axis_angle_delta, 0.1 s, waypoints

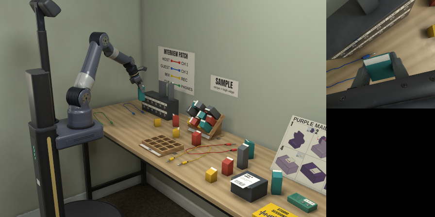R 604 152 201, 38 -13 -92, -33 -94 0, 40. Base. Camera -781 -1901 884, 58 75 -31, 79 -61 -1

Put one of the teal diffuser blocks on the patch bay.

position: 7.0 1.6 2.3; rotation: -0.02 -0.03 1.00 8.7; gripper: 3.0
base: 0.0 0.0 0.0
